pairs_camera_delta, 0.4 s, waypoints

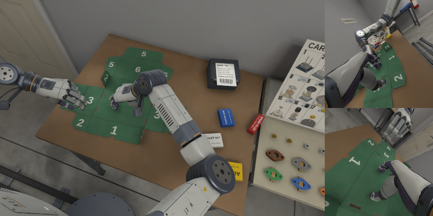R -139 1 797, -2 47 88, -97 -22 10, 75, tips 15 1 124, 24 91 125, 7 92 125, -10 40 65, -22 39 59. L -313 -6 735, 40 50 77, -90 9 42, 43, tips 15 -18 124, 24 -76 126, 7 -75 125, -10 -40 66, -22 -39 59. Camera 1513, 1 -49 -87

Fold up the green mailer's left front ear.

R: position x=+3 y=+10 z=+15 rotation rx=-0.7 ry=-0.5 rz=+0.2 grip=-2 thumb thumb_x=+0 thumb_y=+1 thumb_z=+0 index index_x=+0 index_y=+0 index_z=+0 middle middle_x=+0 middle_y=-1 middle_z=+1 ring ring_x=+0 ring_y=+0 ring_z=+0 little little_x=+0 little_y=+0 little_z=+0 | L: position x=-13 y=+30 z=+14 rotation rx=-0.7 ry=-0.8 rz=+0.6 thumb thumb_x=+0 thumb_y=+0 thumb_z=+0 index index_x=+0 index_y=+0 index_z=+0 middle middle_x=-1 middle_y=+0 middle_z=+0 ring ring_x=+0 ring_y=+0 ring_z=+0 little little_x=+0 little_y=+0 little_z=-1
